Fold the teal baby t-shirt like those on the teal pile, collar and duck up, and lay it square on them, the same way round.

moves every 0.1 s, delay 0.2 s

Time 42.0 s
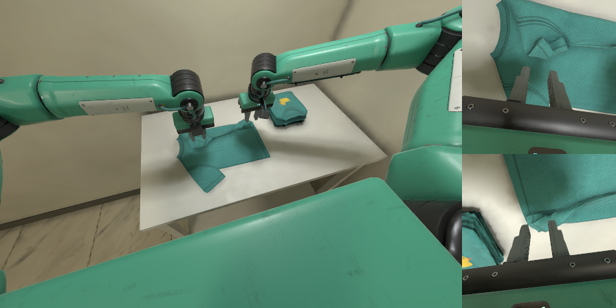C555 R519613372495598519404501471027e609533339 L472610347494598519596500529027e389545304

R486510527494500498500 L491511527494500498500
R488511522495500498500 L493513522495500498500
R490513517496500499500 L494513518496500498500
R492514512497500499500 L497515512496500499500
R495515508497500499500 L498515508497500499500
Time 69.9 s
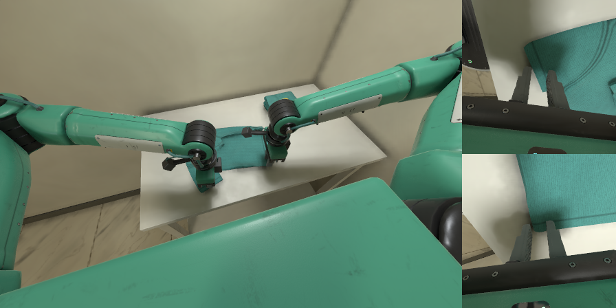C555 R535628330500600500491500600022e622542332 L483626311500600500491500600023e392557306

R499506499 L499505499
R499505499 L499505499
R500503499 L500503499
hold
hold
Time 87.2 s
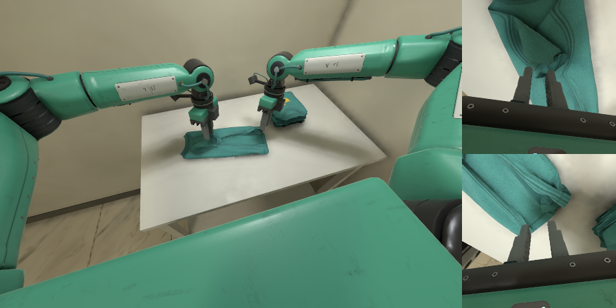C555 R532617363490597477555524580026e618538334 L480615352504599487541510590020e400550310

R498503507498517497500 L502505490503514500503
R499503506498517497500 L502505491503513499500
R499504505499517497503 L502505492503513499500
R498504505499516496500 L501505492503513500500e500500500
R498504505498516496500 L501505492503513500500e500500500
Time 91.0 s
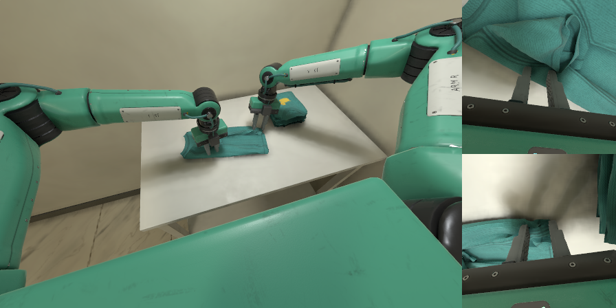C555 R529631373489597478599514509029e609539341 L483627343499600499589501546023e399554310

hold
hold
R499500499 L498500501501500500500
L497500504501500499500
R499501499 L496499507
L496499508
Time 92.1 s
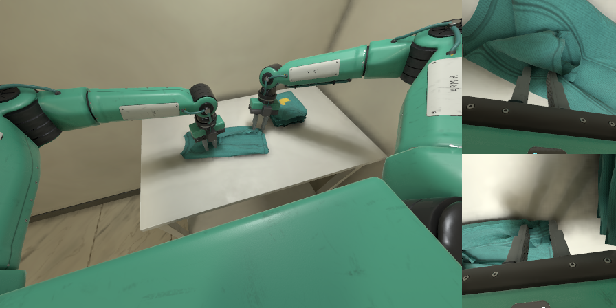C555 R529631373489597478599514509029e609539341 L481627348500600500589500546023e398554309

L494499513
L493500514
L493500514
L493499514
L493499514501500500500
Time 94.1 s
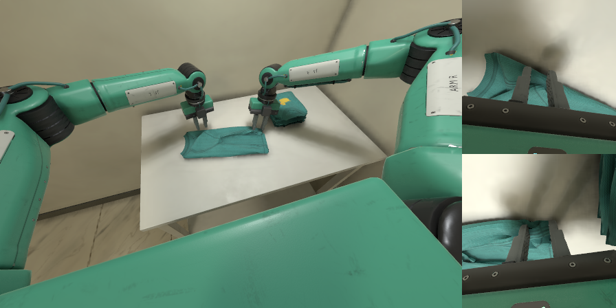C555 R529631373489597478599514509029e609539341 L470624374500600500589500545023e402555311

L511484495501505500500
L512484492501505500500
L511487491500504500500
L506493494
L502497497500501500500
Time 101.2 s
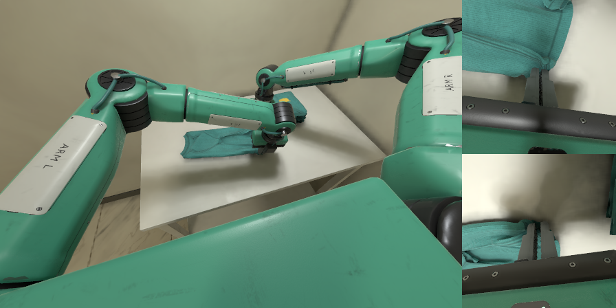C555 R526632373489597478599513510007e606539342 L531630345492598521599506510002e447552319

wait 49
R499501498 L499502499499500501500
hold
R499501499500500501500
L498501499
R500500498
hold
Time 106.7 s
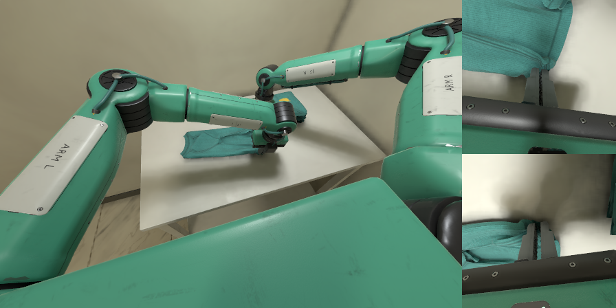C555 R526632373488597478599514510007e607539342 L531630345491598520599507510002e447552319

R498499498500500499500 L498500499
R497497499500500498500 L497498499
R496495499500500498500 L495496499500500499500
R495494498500500497495 L495494499500500498500
R495493498500500497500 L495493499500500498500
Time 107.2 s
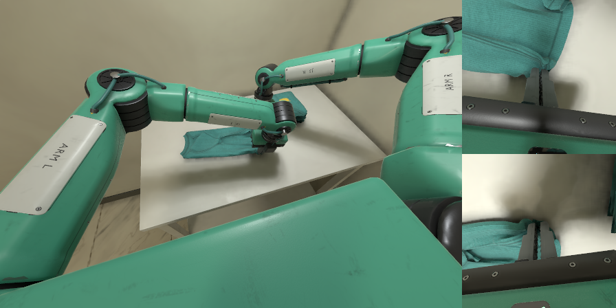C555 R526631373490597478599512510006e605539342 L530629345491598520599507509002e446551318

R495493498501500497500 L495493498500500498500
R495493499501500497500 L495494498
R495493498 L495494499501500499500
R496494499500500498500 L495494499501500499500
R497496498 L496495499500500498500
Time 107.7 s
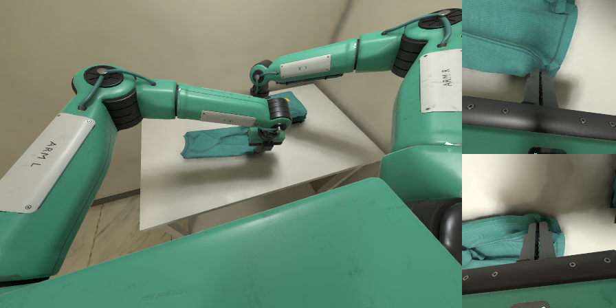C555 R523628372495598479599507510003e602536343 L528627345494598520599504509002e442550318

hold
R499498499500500499500
hold
R499499499
L500499498
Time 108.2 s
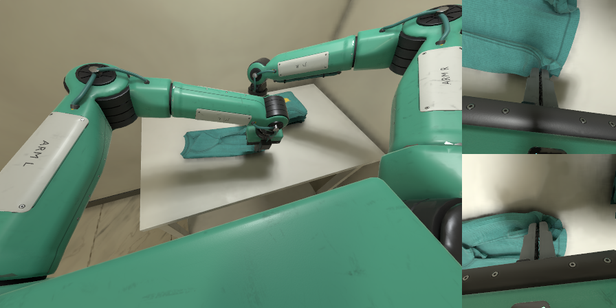C555 R523626372497598478599505510003e601535344 L527625345496598520600502509002e440549318

R502500499501501500500 L503500499
R506501500502501499500 L507501499500500499500
R509501500502500498500 L510502499499499499500
R510501500502500498500 L511501499498499499500
R510501500503500498500 L510501500498500499500
R509501500503500498500e506505498 L509502500498500499500
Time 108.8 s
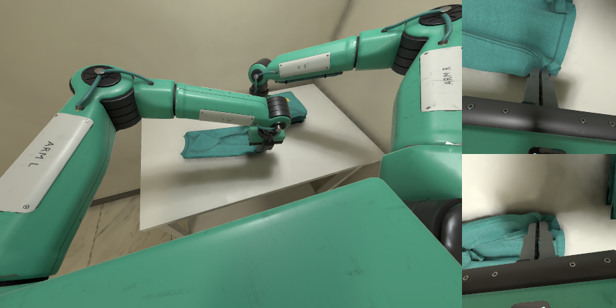C555 R525627373498598480599504509003e602535343 L529626345497598519600501510002e442550318

R507501500503500499500e507508498 L508502499498500499500
R506502500502500499500e506510499 L506502499
R504501500502500499500 L504501499499500499500
R503500499502500499512 L502500500498500500511
R501496498 L501496499
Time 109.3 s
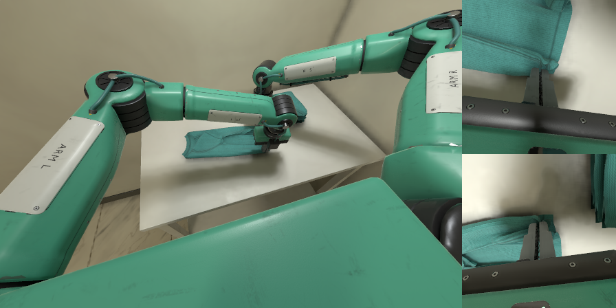C555 R529628373501599485600501509003e606537342 L534627345498599516600501510002e446553318

R500492498501500500511 L500492498499500500507
R499490499502500500500 L498491499
R497491499502500500510 L496492499499500499511
R495493499 L494494499
R493495498500500500510 L491495498500500500511
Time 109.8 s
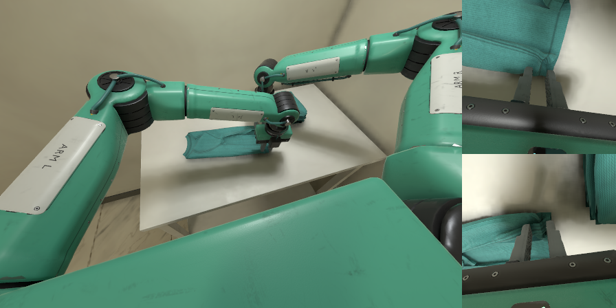C555 R530626373501599488600500509022e607536341 L534626345498599513599501510020e446553318

R492497498 L490497498
R492498498 L490499498500500500500
R492500499 L492501498
R494502499 L493502498
R495503499 L495503499
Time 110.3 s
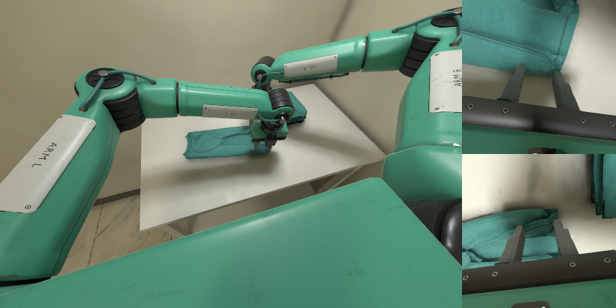C555 R527625373501599488600500510042e605535342 L531624345498599513600500510042e442551318

R496503499 L496504499
hold
R499500498
hold
hold
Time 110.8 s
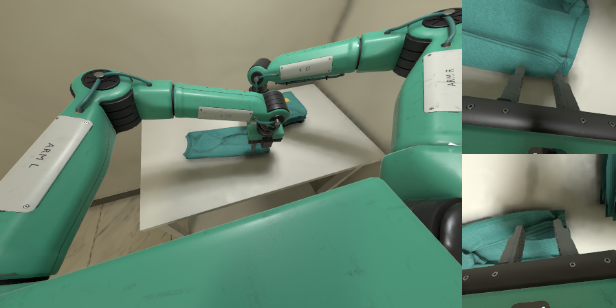C555 R525626373501599488600500509042e603536343 L528626345498599512600500510042e440552318

R502502500 L502502499
R505505501 L504504500
R505506501 L505505500
R503506500 L503504500
R500506499 L500504499
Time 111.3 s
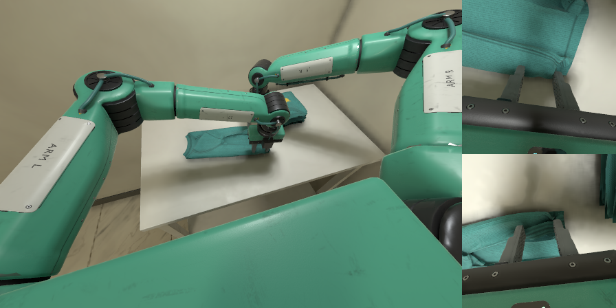C555 R526628373501599488600500509042e604537343 L529627345499599512600500510042e441553319

R499505499 L499504499
hold
hold
R500499498
hold
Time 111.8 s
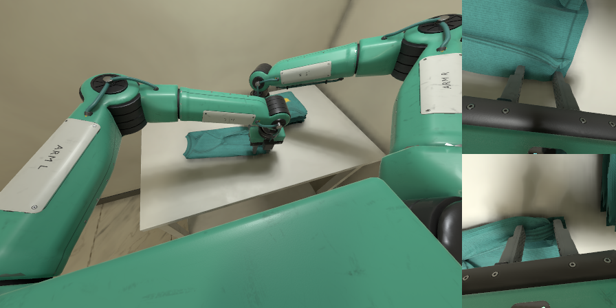C555 R526631373501599488600500509042e604538343 L530629345498599512600500510042e442554318

L499500499
R500500499
R500501499 L499501499
R500502499 L500502499
R499503498 L500503499
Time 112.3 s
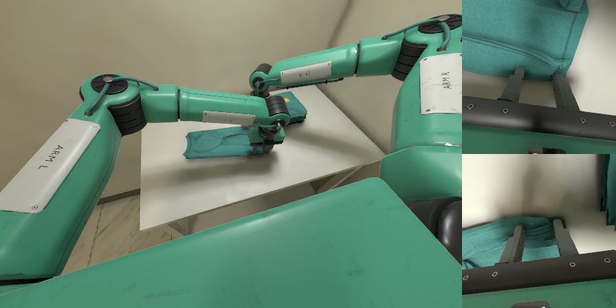C555 R527631373501599488600500509042e604539343 L530629345498599512600500510042e442554319

R499503498 L499503500
R500503498
R500503499
hold
R500502499499500500500
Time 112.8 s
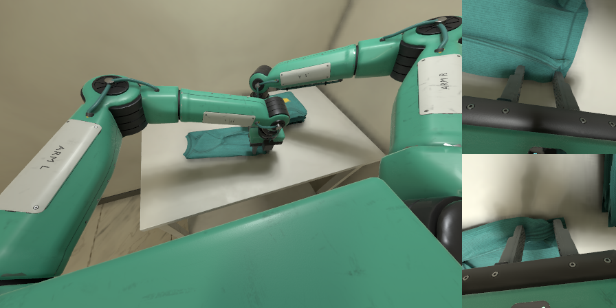C555 R527632373501599488600500509042e604539344 L530630346499599513600500510042e443555319

hold
hold
R500502499500500500494 L499502499500500500495
hold
hold
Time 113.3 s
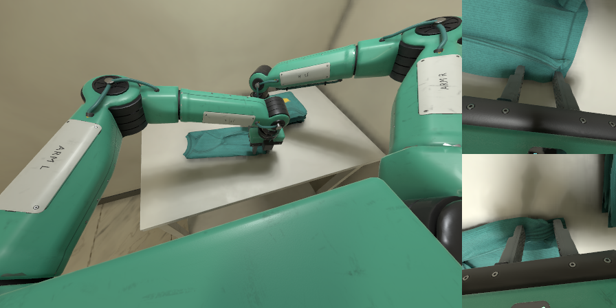C555 R527632374501599488600500510042e604539344 L530630346499599513600500510039e443555319

R499503499 L500503499
R499503499500500500495 L500503499499500500494
R500502499
R500502499500500500494 L499503500500500500495
R500503499
R500503499500500500495 L499502499500500500494
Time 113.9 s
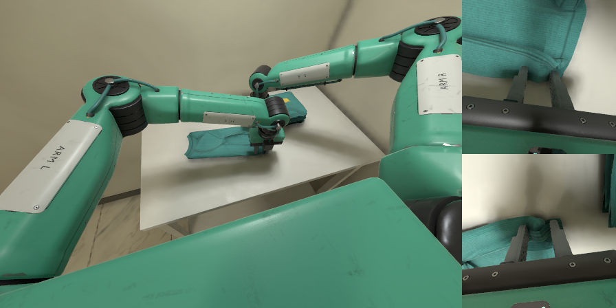C555 R527632374501599488600500510032e603539344 L530630346499599512600500510032e443555319

hold
R500502499500500500494 L499503499499500500495
hold
R500503498500500500495 L499503499500500500494
hold
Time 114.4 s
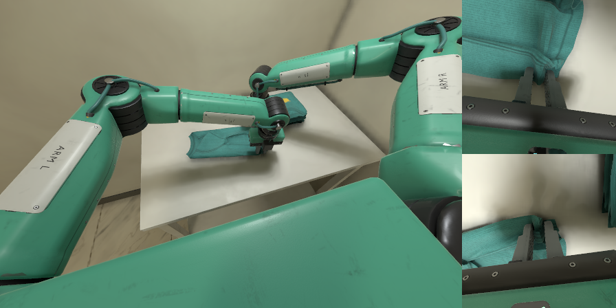C555 R527632374501599488600500510017e604539344 L530630346499599512600500509018e443555319

R499502499500501500494 L499503499500500500493
R499503499500501500494 L499503499500500500493
hold
hold
R500502499
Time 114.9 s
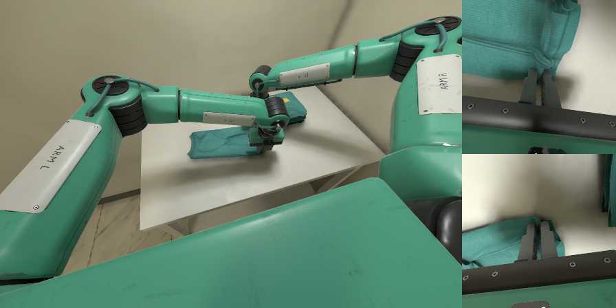C555 R527632374501599488600500509007e603539344 L530630346499599513600500509008e442555319

hold
R500503499
hold
hold
hold
hold
hold
hold
hold
hold
hold
hold
R499502499
hold
R500503499
hold
hold
hold
hold
hold
hold
hold
hold
R499502499
hold
R500503499
hold
hold
hold
hold
hold
hold
hold
hold
hold
R499502499
hold
R500503499
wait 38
R499502499
R499501499 L499502499
R497499499500499500500 L496500499499499499500
R494496498500499499500 L493497499499499498500
R491493498500499498500 L491494498
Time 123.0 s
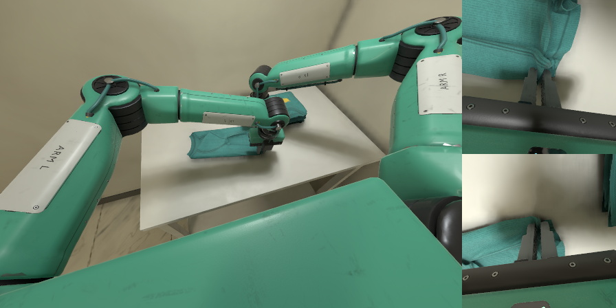C555 R527632374501599488600500509007e603539344 L530630346499599513600500509008e442555319

R489490498500500498500 L490491497500500498500
R489488498500500498500 L489489497501500497500
R489488498500500498500 L488488498501500497500
R488487498500500497500 L487487498501500497500
R488486498500500496500 L487487498501500497500
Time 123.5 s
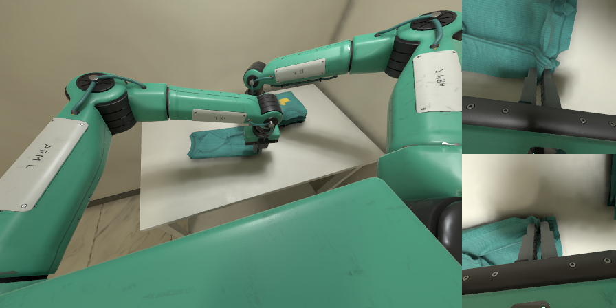C555 R523628373504599487599497510007e599537345 L526627345502599513599496510008e436553318

R487485498500500496500 L486486498501500496500
R486486497500500496500 L486486498500500496500
R486486497500500495500 L486486498500499495500
R486485498500500495500 L486486498500499495500
R485484498501500495500 L485485498501500495500
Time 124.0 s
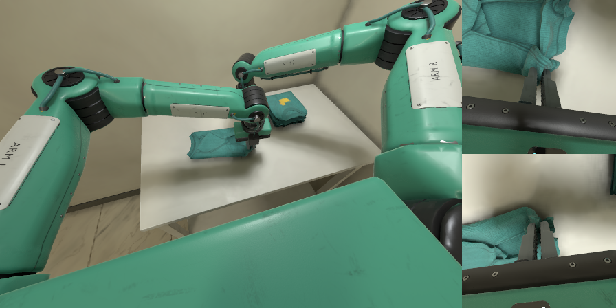C555 R516622372511599487599491510007e592533347 L519620344508599514599490509008e425550317

R485485497501500494500 L485485498501500494500
R485485497501500494500 L485486498500500494500
R485486497501500494500 L485487498500500494500
R486487497501500494500 L486487498501500494500
R486488497500500494500 L486488498501500494500
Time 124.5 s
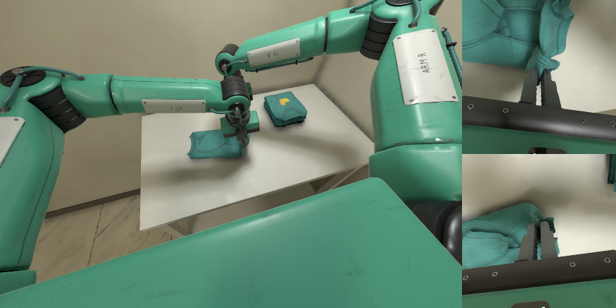C555 R509614371521597488598481510007e581528349 L512613344518597515598480510008e412549314

R485490497500500495500e474494502 L485491498500500495500
R486493497501500495500 L486493497500500495500
R487495497501500494500 L487495498501500495500
R487497498501500494500 L487497498501500495500
R487500498501500495500 L487500498500500494500
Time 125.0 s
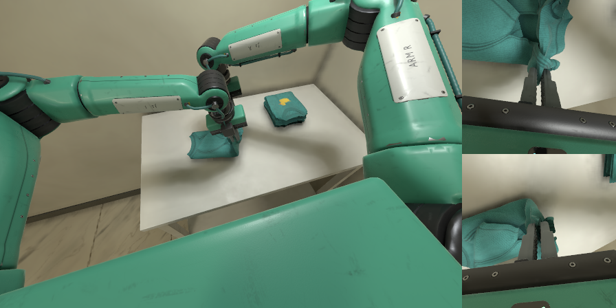C555 R502609370530595489595471510007e569524350 L504608343528595516595470510007e400549310

R488502498501500495500 L488503497500500494500
R489503497500500495500 L489504498501500495500
R489504497500500496500 L490504498501500496500
R490504498501500496500 L491504498500500496500
R492504499501500496500 L491505498500500496500
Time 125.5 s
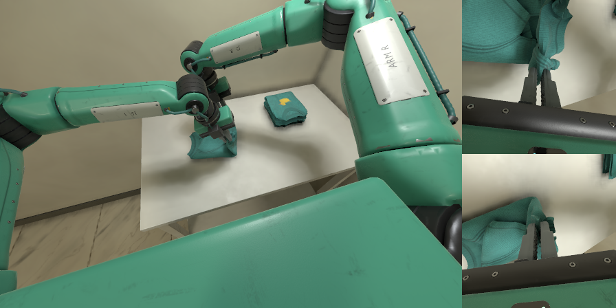C555 R495609369539591490592461510006e558525350 L498608343537591517592461509007e390554305

R493504498501500496500 L492504498500500496500
R494504498500500497500 L494504498500499497500
R496502499 L497502499
L499500499501500499500
R501499499
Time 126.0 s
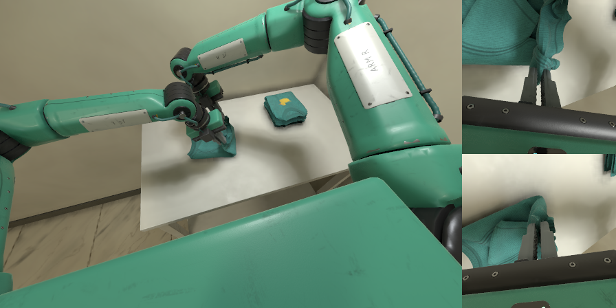C555 R491612369546589491589455509006e550527350 L494611342543589517589455509007e383558300

L501499499500500500500
hold
hold
hold
hold
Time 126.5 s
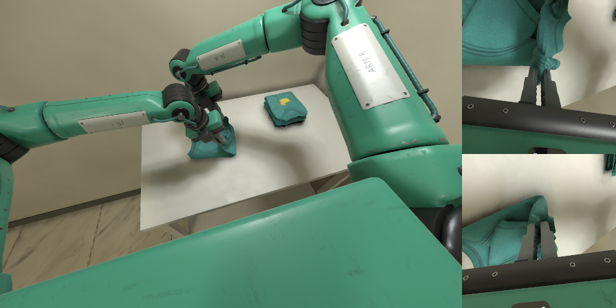C555 R490612369546588490589455509006e549527350 L493611342543588518589455509007e383559300

R501499499 L501499500
hold
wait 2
R498501499501501498500 L497501498501500499500
R495503499501501497500 L494503498501501498500
R492504498501501496500 L492504498501501497500
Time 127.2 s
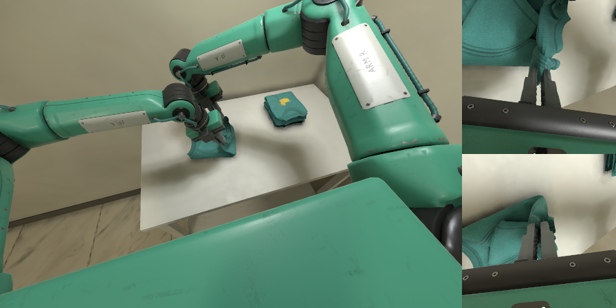C555 R491612369546588491589455509006e549527350 L493611342544588518589454509007e383559300

R491505498500500496500 L491504498501500496500
R490506499500500496500 L490505497501500495500
R489507499501500495500 L489506497501500495500
R489507498501500495500 L490507498500500495500
R489507498501500495500 L489508498500500495500
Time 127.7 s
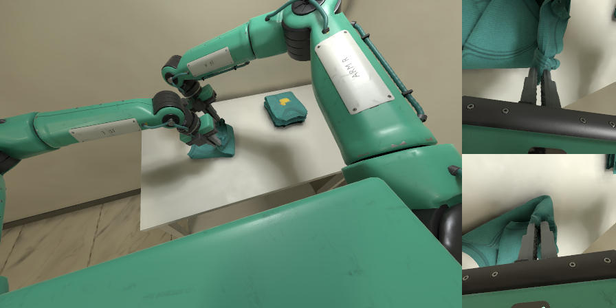C555 R486615369552585491585449508006e541530350 L489614342550585519585448508007e377563295

R490508499501500495500 L490508498500500495500
R490508499501500495500 L490508498501500495500
R490508498500500496500 L491508498501500496500
R491508498500500496500 L492508498500499496500
R493507499501500497500 L492508498500499496500
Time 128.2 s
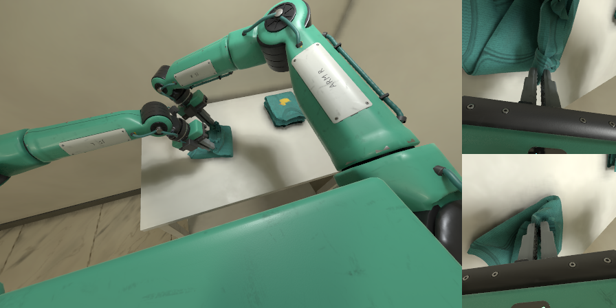C555 R480620368560580492580441507006e530535348 L483618341557580520580441507007e370569288

R494506499501500497500 L493507499500500497500
R495506498500500497500 L495505499501500498500
R496505499500500498500 L497504499500500498500
L498502499500500498500
R500500499
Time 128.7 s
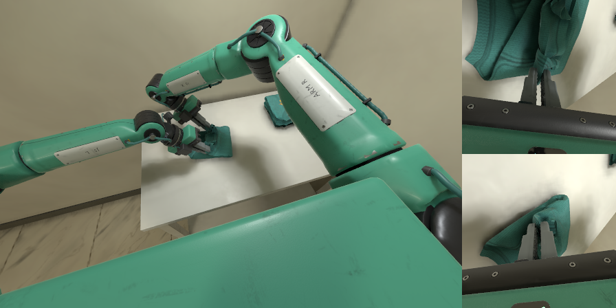C555 R476624368564576492576436507006e522540346 L479622341561576520577436507007e366573282

L501499499
hold
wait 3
L502499499
hold
hold
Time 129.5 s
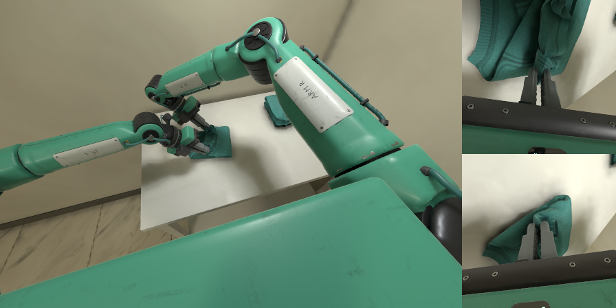C555 R476624368565576492576436507006e521541346 L478623341562576520576435507007e365574281

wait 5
R500499499500499500506 L500500500500500501505
R499500499500499499511 L499500500500500501510
R499500499 L498500499
R499500499500500500516 L498500498500500500505
R499499499 L499500499
